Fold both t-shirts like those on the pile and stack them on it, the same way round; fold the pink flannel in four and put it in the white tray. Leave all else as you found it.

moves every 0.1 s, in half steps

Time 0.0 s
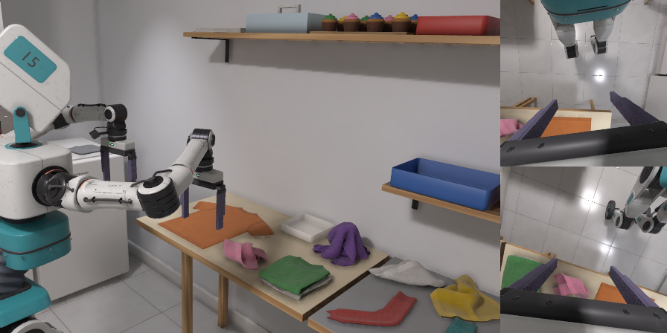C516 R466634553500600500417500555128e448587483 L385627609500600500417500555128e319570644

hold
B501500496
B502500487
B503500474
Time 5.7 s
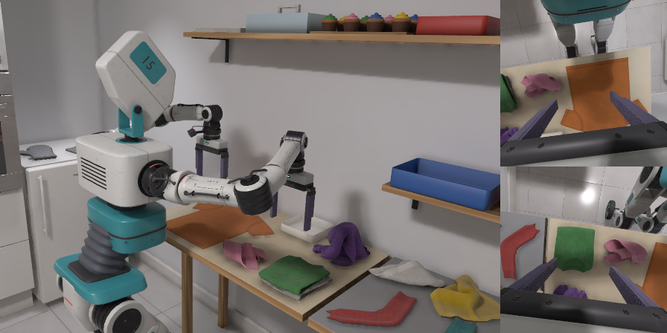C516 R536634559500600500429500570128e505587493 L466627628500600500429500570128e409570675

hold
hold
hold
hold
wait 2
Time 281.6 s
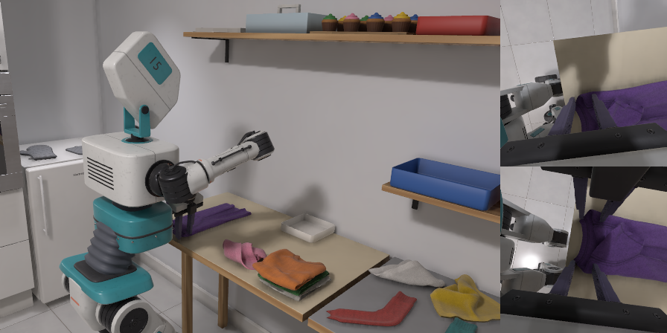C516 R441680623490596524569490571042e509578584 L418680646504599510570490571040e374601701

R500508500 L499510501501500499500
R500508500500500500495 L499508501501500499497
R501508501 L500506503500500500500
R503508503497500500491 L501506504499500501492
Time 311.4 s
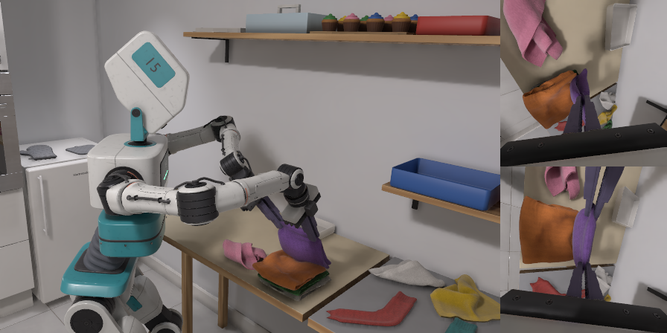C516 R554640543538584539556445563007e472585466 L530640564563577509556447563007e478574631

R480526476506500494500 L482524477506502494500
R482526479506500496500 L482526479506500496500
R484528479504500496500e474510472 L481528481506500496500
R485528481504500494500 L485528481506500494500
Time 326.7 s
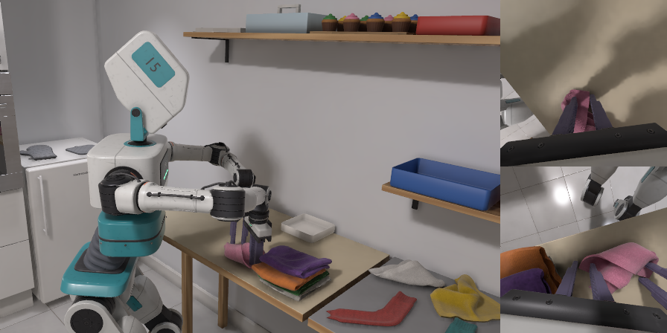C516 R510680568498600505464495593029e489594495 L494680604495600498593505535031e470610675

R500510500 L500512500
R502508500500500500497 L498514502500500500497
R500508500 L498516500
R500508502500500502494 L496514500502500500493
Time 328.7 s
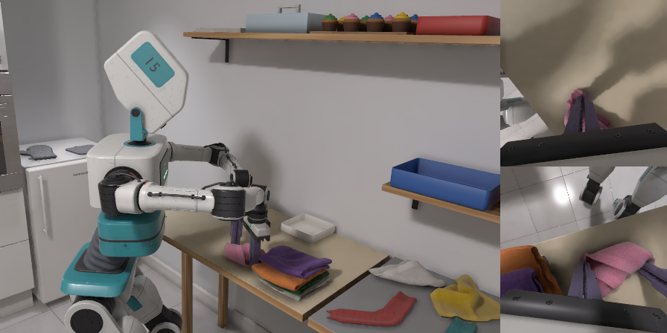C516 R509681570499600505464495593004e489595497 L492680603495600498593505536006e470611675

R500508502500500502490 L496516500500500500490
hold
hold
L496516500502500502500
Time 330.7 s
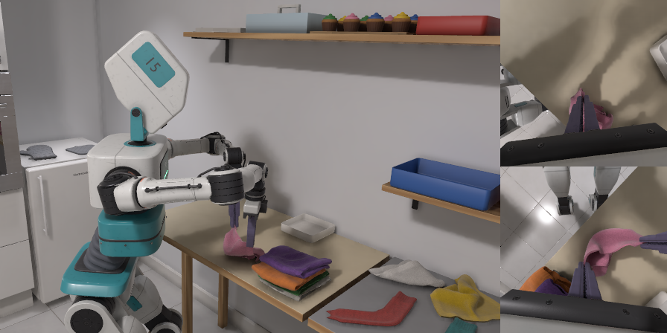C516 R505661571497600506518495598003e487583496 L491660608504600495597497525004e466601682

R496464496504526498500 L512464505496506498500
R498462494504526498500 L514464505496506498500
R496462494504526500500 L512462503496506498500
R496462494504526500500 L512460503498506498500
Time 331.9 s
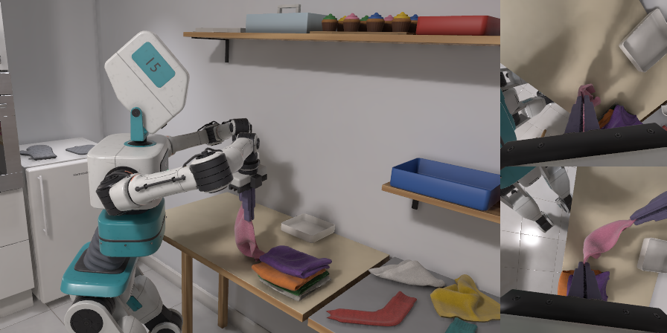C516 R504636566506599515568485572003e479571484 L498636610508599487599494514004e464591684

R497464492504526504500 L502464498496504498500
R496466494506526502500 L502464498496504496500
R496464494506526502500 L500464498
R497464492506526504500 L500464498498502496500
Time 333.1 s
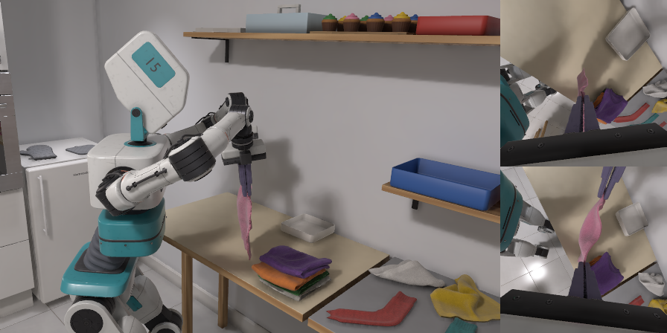C516 R501612561511597524597485519003e469561475 L498612608514597478599488509004e462582684

R495468492506524504500 L494468494498504496500
R498480496504514502500 L496480496
hold
R500500500
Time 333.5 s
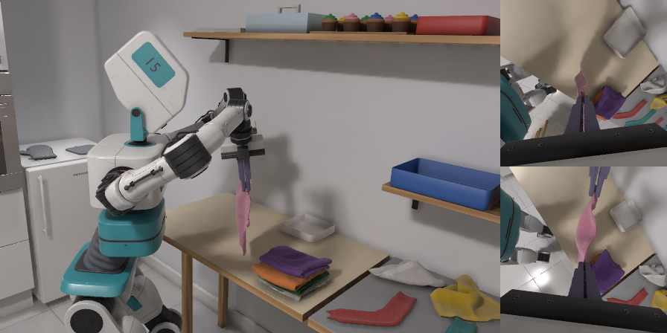C516 R500607560511596525599486507003e467559474 L497607607515596477599486507004e462580683

hold
L500500498
R500500500500502500500
hold
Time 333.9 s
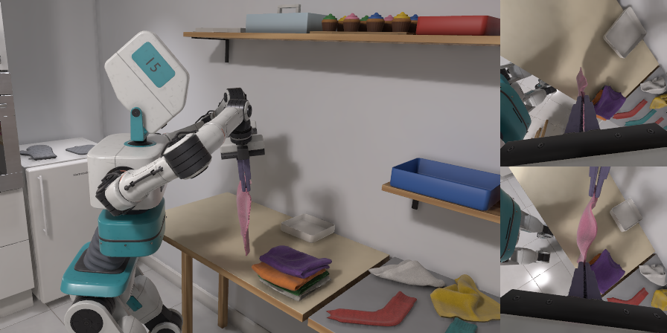C516 R500607560511596525599486507003e467559474 L497608607515596477599486507004e462580683

hold
hold
hold
hold
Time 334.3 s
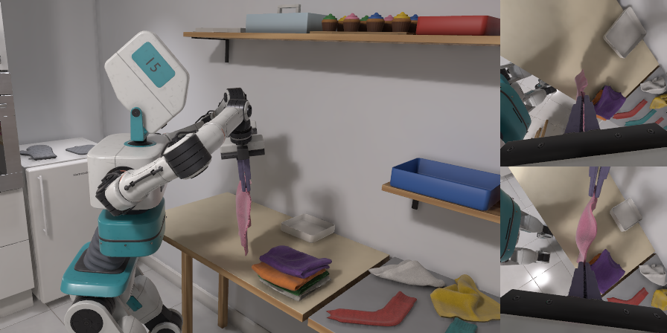C516 R500607560512596525599486507003e467559474 L497607607515596477599486507004e462580683

hold
hold
hold
hold
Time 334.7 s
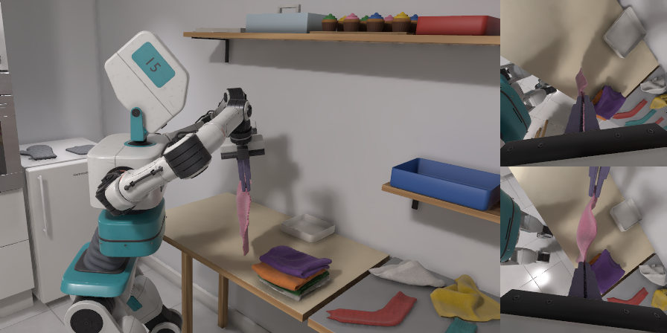C516 R500607560512596525599486507003e467559474 L497608607515596477599486507004e462580683

hold
hold
hold
hold
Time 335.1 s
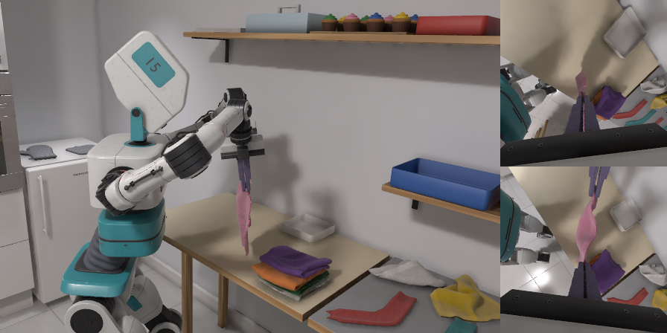C516 R500607560512596525599486507003e467559474 L497608607515596477599486507004e462580683

hold
hold
hold
hold
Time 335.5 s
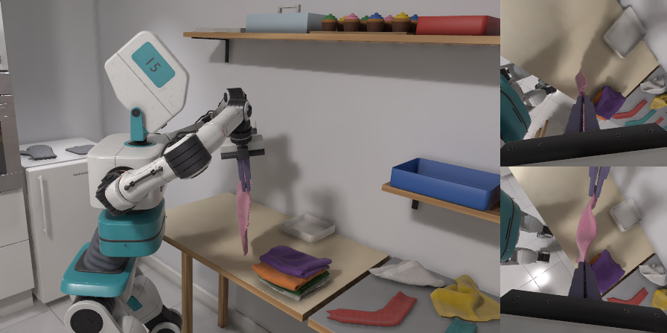C516 R500607560512596525599486507003e467559474 L497608607515596477599486507004e462580683

hold
hold
hold
hold
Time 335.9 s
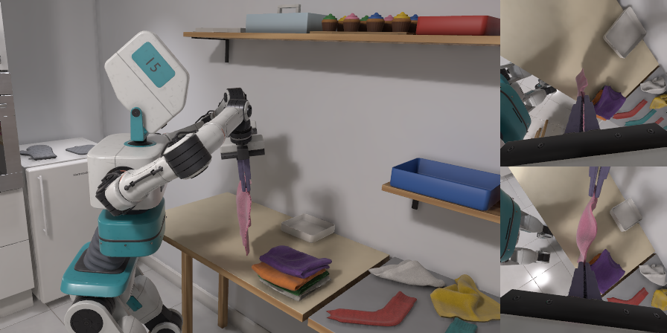C516 R500607560512596525599486507003e467559474 L497608607515596477599486507004e462580683

hold
hold
hold
hold
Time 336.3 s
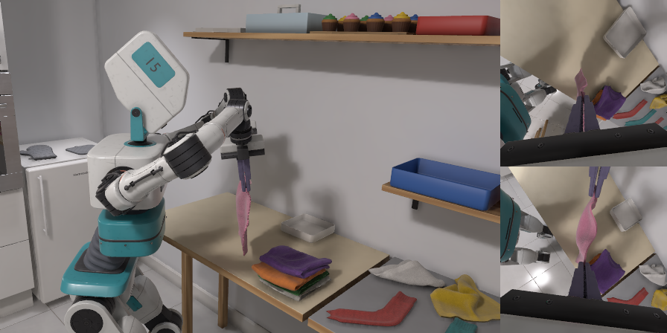C516 R500607560512596525599486507003e467559474 L497608607515596477599486507004e462580683

B500500502
B500500510
B500500522
L500500502 B500500534
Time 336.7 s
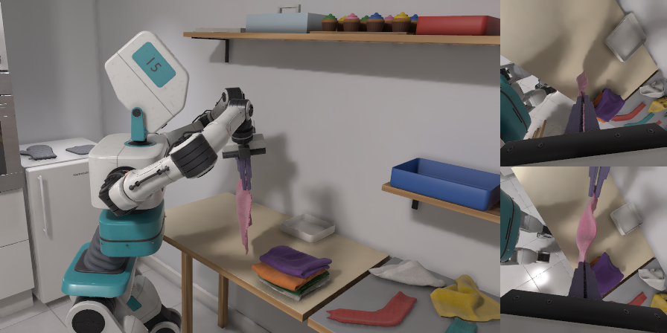C516 R501607564510596526598486511003e470559476 L495608611516596478598486512004e459580685

R500500502 L500500504 B500500544
B500500554
R500500502 B500500562
R500500502500498500500 B500500568
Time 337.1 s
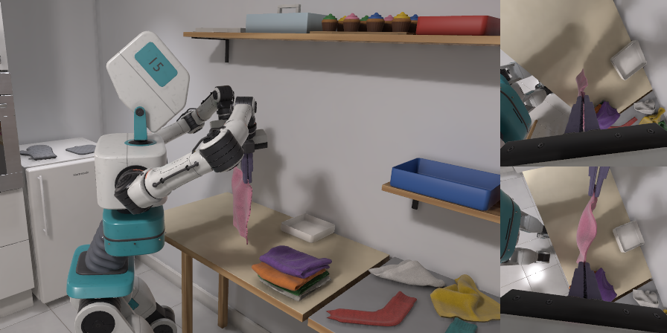C516 R501607583506596527595486528003e485559490 L487608628520596481595486528004e440580694

B500500572
B500500575
R499500502 B500500576
L499500502500498500500 B500500575
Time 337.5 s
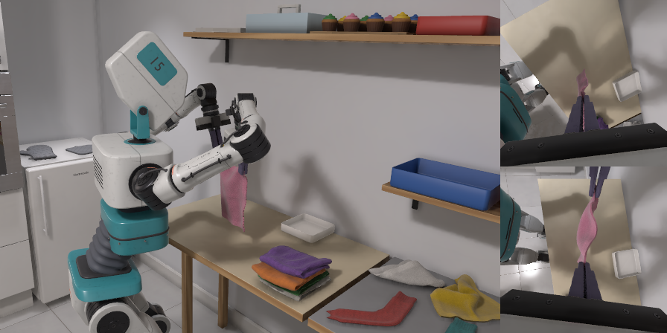C516 R496608607499596527586487550003e502559512 L472608648524596486586486549004e411580701

R500500500501500498500 B500500572
B500500567
B500500560
L501500498 B500500551
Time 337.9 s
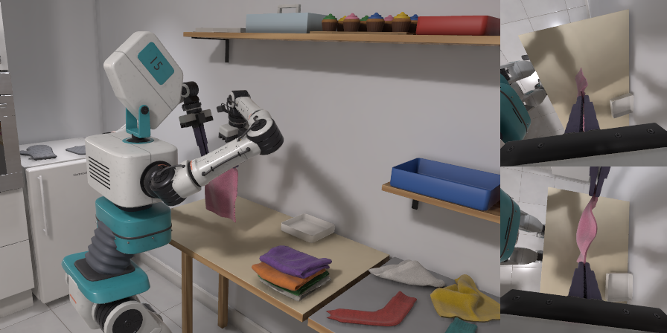C516 R487608626494596527574486566003e512559535 L456608661526596491574486566004e385580701

R501500498 B500500541
B500500531
B500500519
R501500499 L501500499 B500500508
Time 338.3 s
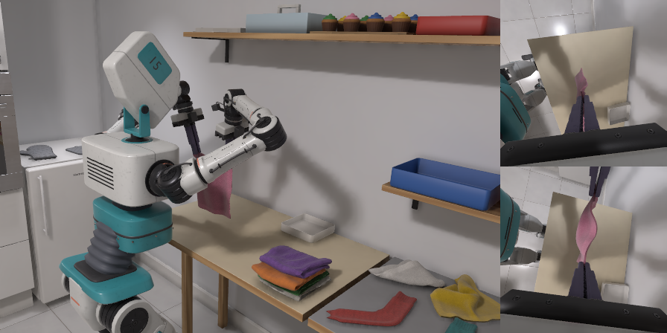C516 R483608633492596527568486572003e515559547 L448608666527596493568486572004e372580699

hold
hold
hold
L500498500
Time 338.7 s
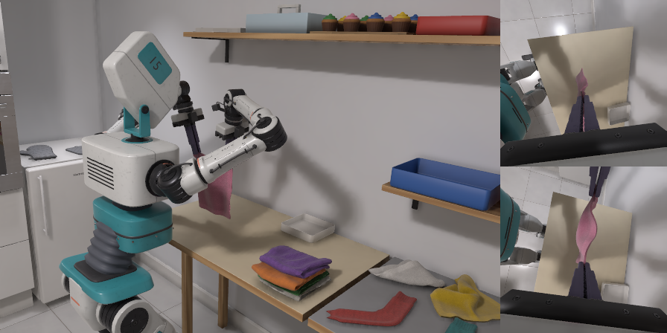C516 R483608633492596527568486572003e515559547 L449608666527596493568486572004e372580699

hold
hold
hold
hold
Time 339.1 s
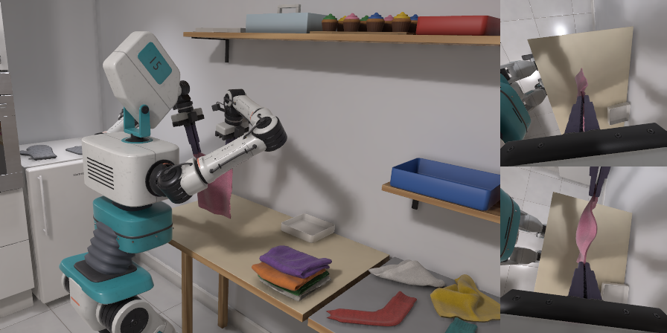C516 R483608633492596527568486572003e515559547 L449607666527596493568486572004e372580699

hold
hold
hold
hold
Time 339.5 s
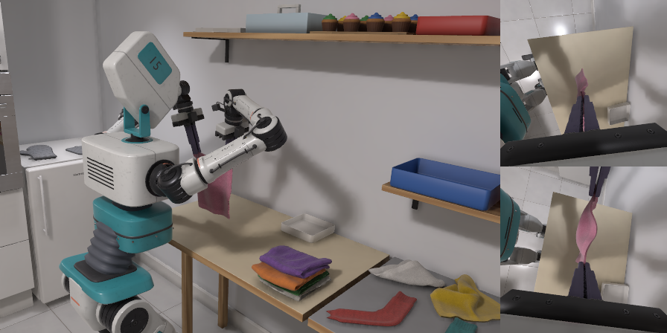C516 R483608633492596527568486572003e515559547 L449607666527596493568486572004e372580699

hold
hold
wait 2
R500500497 L500500497
R502504484 L500506486
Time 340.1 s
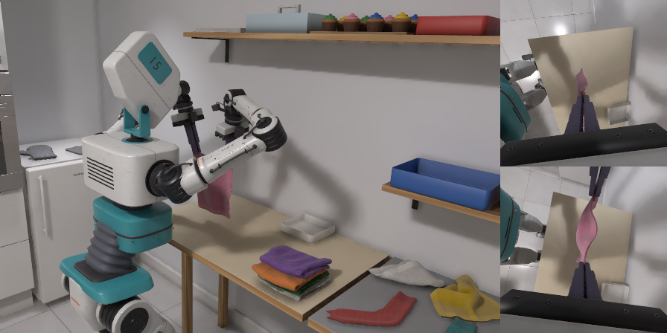C516 R483608633492596527568486572003e515559546 L449607665527596493568486572004e372580699

R505510470499500501500 L503510475499500501500
R507512463 L504512469
R508514462497502503500 L504514469497502503500
R508514465 L504514469
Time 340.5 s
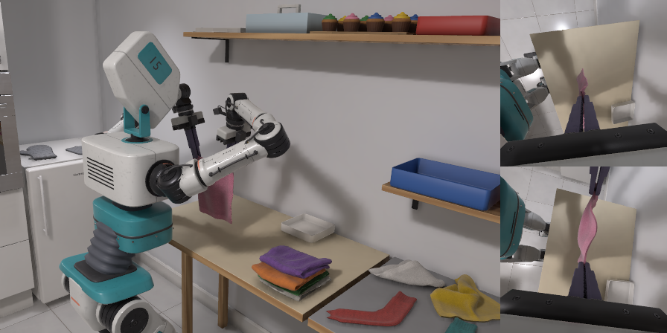C516 R484610624491596526569487571003e517562540 L449610658525596492569488571004e375580699

R509516466497500503500 L505516470
R509516466497500503500 L508516470497500500500
R509516466 L508516470496500501500
R512518466496500501500 L509518472
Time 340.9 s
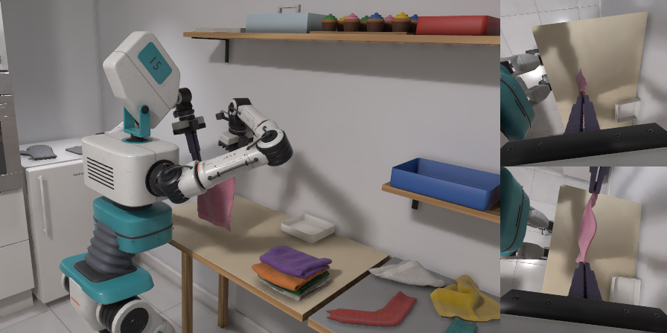C516 R487614617490596525570489571003e519566533 L451614652524596490569490571004e378581698

R513518468 L509518472499500501500
R513520468 L511520471
R513522468499500501500 L512522472497500503500
R515522469497500503500 L512522472
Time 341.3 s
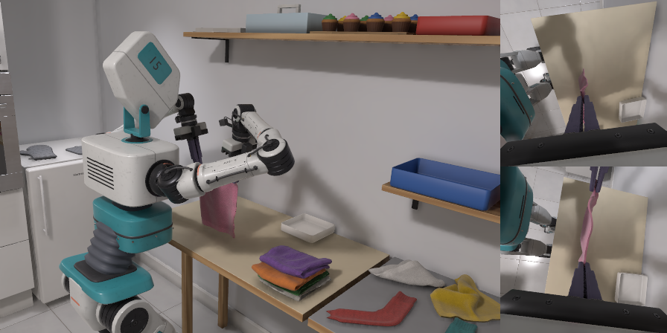C516 R489618611489597523570491571003e520571526 L453618646523597489570491571004e383582697

R516524471e499518465 L513522473
R516524471 L515524472499500501500
R516522474499500501500 L513524473
R510514485 L509514483
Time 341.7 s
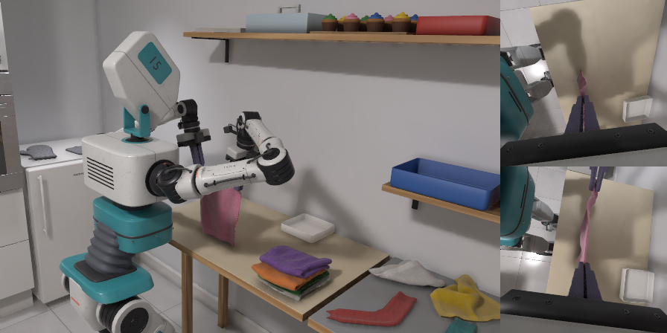C516 R493624604487597522570493571003e519575519 L456624640522597488570493571004e389583695

R503506494
hold
hold
hold
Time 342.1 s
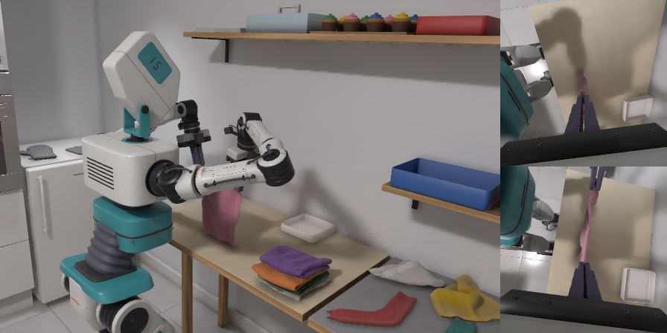C516 R493624604488597522570493571003e519576518 L456624640522597488570493571004e389583695

hold
hold
hold
hold
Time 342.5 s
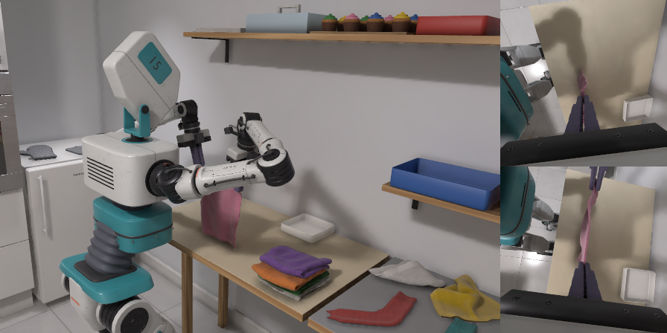C516 R493624604488597522570493571003e519576518 L456624640522597488570493571004e389583695

hold
hold
hold
hold
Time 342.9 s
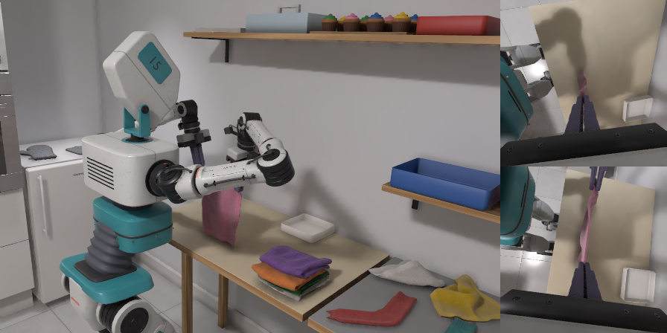C516 R493624604488597522570493571003e519576518 L456624640522597488570493571004e389583695

hold
hold
hold
hold
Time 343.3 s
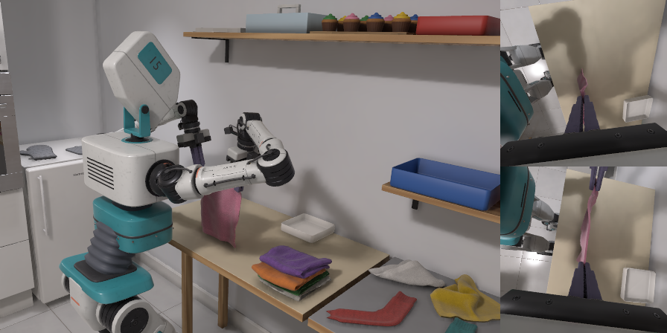C516 R493624604488597522570493571003e519576518 L456624640522597488570493571004e389583695

hold
hold
hold
hold
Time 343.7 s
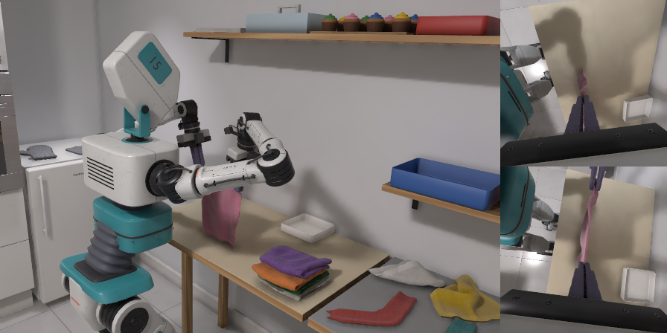C516 R493624604488597522570493571003e519576518 L456624640522597488570493571004e389583695

hold
hold
R507510507 L507510507499500501500
R515518516 L514520514
R518522519499500501500 L519524517499500501500
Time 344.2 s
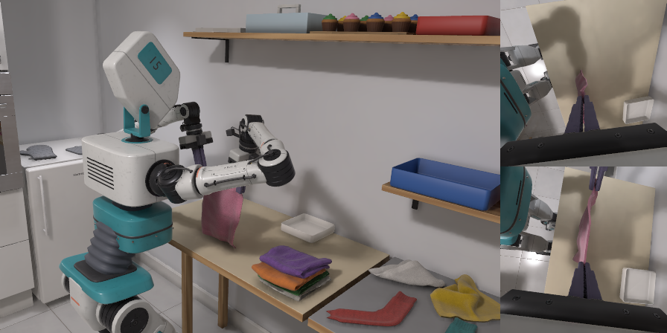C516 R495626605487597522570493571003e520576519 L458626641522597488570494571004e389585696

R518522519 L521524519
R519524520499500501500 L521522519
R519522520 L519522520499500501500e497508503
R521522522 L521522522
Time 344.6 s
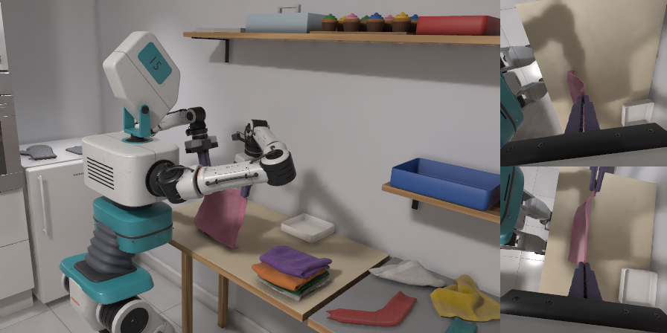C516 R499632610486597520570495571003e521578523 L463632646520597487570495571004e390588696

R522522523500500500500 L521520522
R522522523499500501500 L522522523499498501500
R523520525 L523522525
R526520525e502496520 L523522525
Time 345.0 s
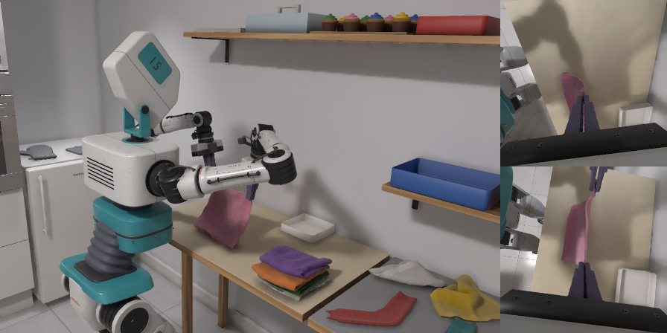C516 R504636615486597520570496571003e523579527 L467636651520597486570496571004e391591696

R526522525500500500500 L525522526
R526524528 L526522528500500500500
R526526527 L529526528
R529526530500500500500 L530528529
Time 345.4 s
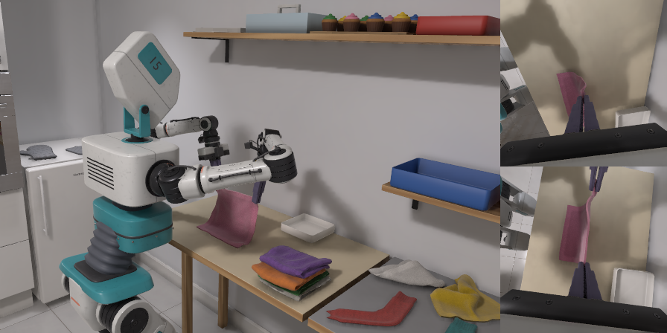C516 R511642622485597519570496571003e524579533 L474642657519597486570497571004e393594695

R530528532 L530526532
R530528529 L529526530
R528526526 L528528529
R525526526501500499500 L525526526501500499500
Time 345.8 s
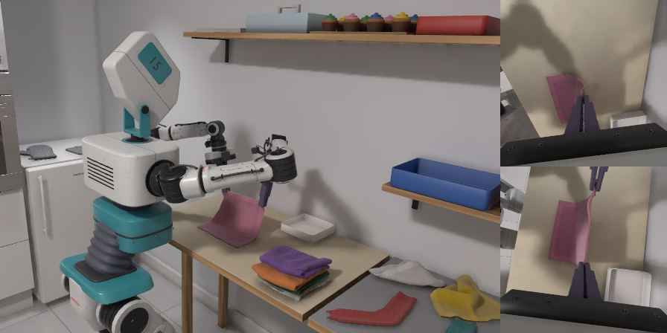C516 R517648628485597519570496571003e525582539 L480648664519597486570496571004e396597694

R523526525503500497500 L523526525503500497500
R522526523504500496500 L522526523504500496500
R522524523504500496500 L522524520504500496500
R521524522503500497500 L522524520
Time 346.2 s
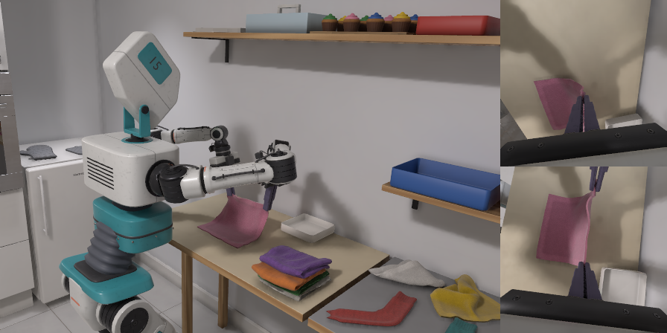C516 R522653633488597522570493571003e525584543 L485653669522597488570493571004e398600693

R519524520503500497500 L519526520503498497500e507508496
R518526519504500496500 L519526520503498494500e504504499
R517522517504500496500 L517522517503500494500
R511514509 L510512510
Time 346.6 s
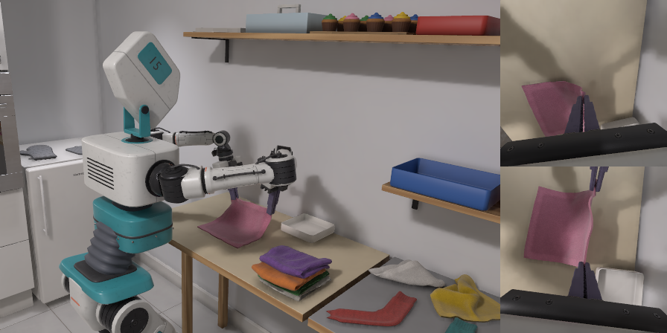C516 R526659637490597524570490571003e525587546 L489659673524596490570490571004e399601692

hold
hold
hold
hold
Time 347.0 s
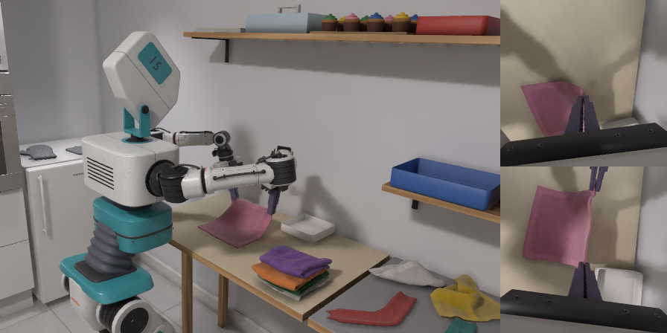C516 R526659637490597524570490571003e525587546 L489659673525596490570490571004e399602692

R490494493500500497500 L492496494504500502500
R482490484500500494500 L485490487507498502500
R479488478499500493500e498482480 L481488483507498502500
R478492480499500493500 L481492483507500502500
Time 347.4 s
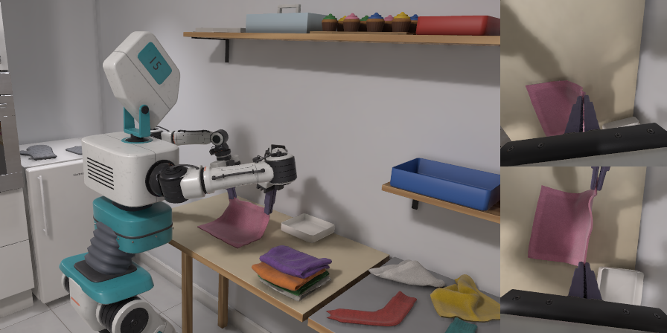C516 R522657634494597524570487571003e525585543 L486657670524597495569487571004e398600693

R478496480499500493500 L481496483507500502500
R478498477497500494500 L479498481507500502500
R477500475500500494500 L478500477507500499500
R475504474503500494500 L475502474506500497500
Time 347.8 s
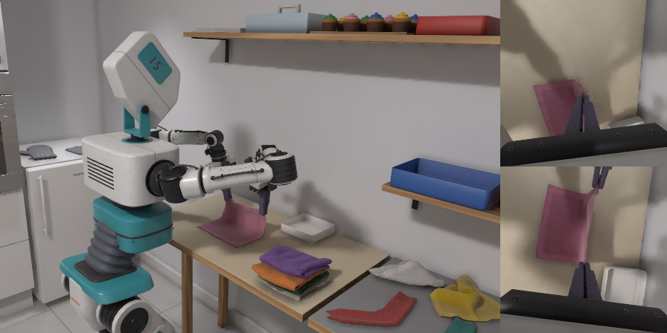C516 R518657629499597524569484571003e525583539 L482657666524597499569483570004e396599694

R474506472506500494500 L474506472506500494500
R472510474506500494500 L474510472506500494500
R472512474506500494500 L474512472506500494500
R474514472506500494500 L472514474506500494500
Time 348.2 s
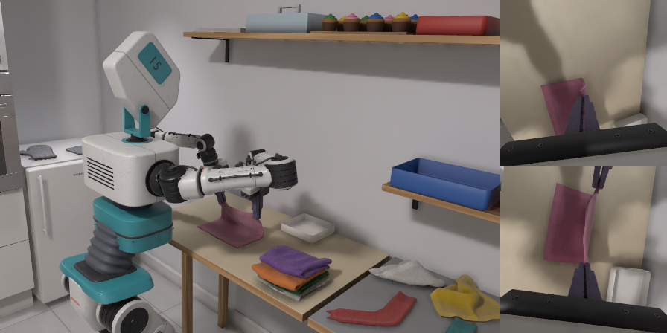C516 R512658623503596528568478570003e525584531 L476658660528596504568477569004e393600695

R474518472506500494500 L474518472504500496500
R474522472506500494500e496506473 L474520472504500496500
R475524474506500494500 L475524474506500494500
R477526475504500496500 L474528475506500494500
